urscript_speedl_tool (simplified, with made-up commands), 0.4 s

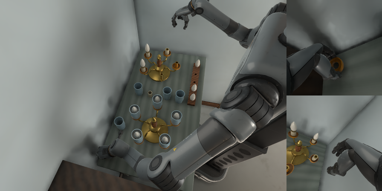R 179 688 925, 1 100 1, -84 0 55, 50, tips 17 13 123, 27 80 124, 6 80 125, -13 41 67. L -290 985 205, 0 100 1, 100 0 1, 51, tips 17 -12 124, 27 -80 125, 6 -80 125, -13 -40 62. Base. Camera 1018, -7 86 51, 100 8 0

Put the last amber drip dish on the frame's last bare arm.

right: speedl(in_tool([0.000, 0.000, 0.000, 0.00, 0.00, 0.00]), a=5)
right: rq_move(121)
right: set_thumb([0.000, 0.000, 0.000])
right: set_index([0.000, 0.000, 0.000])
right: set_middle([0.000, 0.000, 0.000])
right: set_ring([0.000, 0.000, 0.000])
left: speedl(in_tool([0.130, 0.092, -0.189, 0.00, -0.01, 0.37]), a=5)
left: rq_move(157)
left: set_thumb([0.000, 0.000, 0.000])
left: set_index([0.000, 0.000, 0.000])
left: set_middle([0.000, 0.000, 0.000])
left: set_ring([0.000, -0.001, -0.007])
set_base([0.000, 0.000, 0.000])
